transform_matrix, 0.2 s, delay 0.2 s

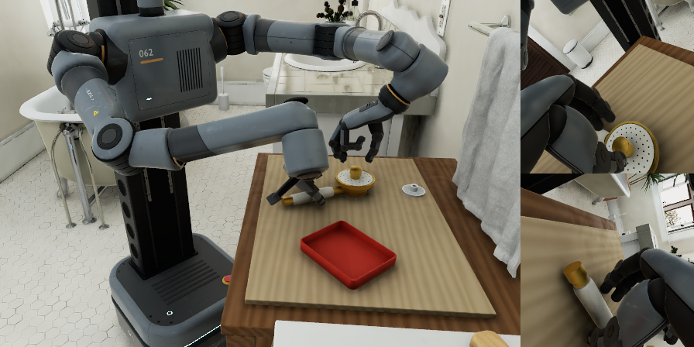R 548 82 31, 7 54 -84, -95 30 12, 46, tips 16 16 124, 26 78 125, 6 78 125, -13 40 67. L 582 181 101, 0 1 -100, 82 57 1, 38, tips 17 -20 123, 26 -74 125, 6 -74 124, -13 -40 67. Camera 1071 -497 490, -68 56 -47, 64 77 -1
right matrix: -0.316 -0.946 0.067 0.548 -0.787 0.301 0.539 0.082 -0.530 0.117 -0.840 0.031; gripper: 0.046; thumb: 0.016 0.016 0.124; index: 0.026 0.078 0.125; middle: 0.006 0.078 0.125; ring: -0.013 0.040 0.067
left matrix: -0.569 0.822 0.005 0.582 0.822 0.569 0.006 0.181 0.002 0.007 -1.000 0.101; gripper: 0.038; thumb: 0.017 -0.020 0.123; index: 0.026 -0.074 0.125; middle: 0.006 -0.074 0.124; ring: -0.013 -0.040 0.067

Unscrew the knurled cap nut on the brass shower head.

right matrix: -0.316 -0.946 0.070 0.548 -0.786 0.303 0.539 0.086 -0.531 0.115 -0.840 0.024; thumb: 0.017 0.015 0.124
left matrix: -0.569 0.822 0.004 0.583 0.822 0.569 0.005 0.181 0.001 0.006 -1.000 0.101; thumb: 0.017 -0.019 0.123; index: 0.026 -0.073 0.125; ring: -0.013 -0.040 0.066
